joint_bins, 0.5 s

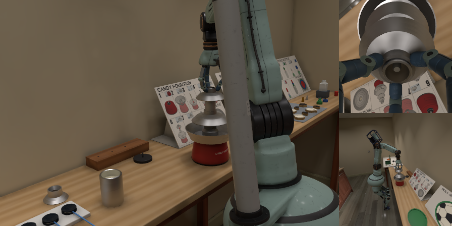R joints 39 3 104 6 66 -65, 321 -254 1103, 0 -1 -100, 91 41 0, 38, tips 0 -25 145, 25 14 146, -24 14 146. Torso joints 255. Base. Camera -421 818 1369, 64 -71 -27, -75 -66 -3

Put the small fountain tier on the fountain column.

126 134 139 129 111 128 43 128 127 129 128 128 128 129 129 128 128 128 128 128
